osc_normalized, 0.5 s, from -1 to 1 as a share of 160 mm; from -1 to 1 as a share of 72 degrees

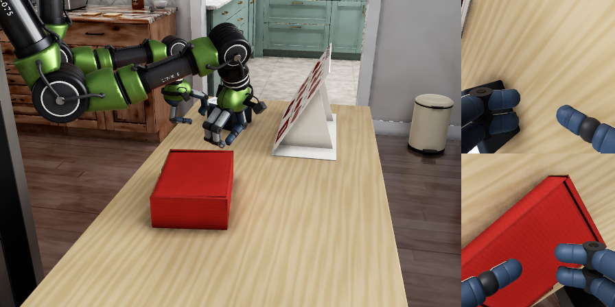R 506 -51 165, -24 -15 -96, -51 -82 26, 28, tips 0 -23 129, 12 23 130, -12 23 130. L 398 376 74, 50 22 -84, -76 -36 -54, 31, tips 0 25 130, 12 -24 131, -12 -24 131. Base. Camera 573 -1066 600, -4 91 -41, 100 5 0

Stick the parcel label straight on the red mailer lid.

[0.000, 0.002, 0.004, 0.000, 0.000, 0.000, 0.53, 0.000, -0.008, 0.003, 0.000, 0.006, 0.007, 0.000, 0.001, 0.009, 0.009, 0.655, 0.115, 0.015, -0.144, -0.373, 0.50, 0.000, 0.000, 0.000, 0.000, 0.001, -0.007, 0.000, 0.001, -0.007, 0.000, 0.000, 0.000]
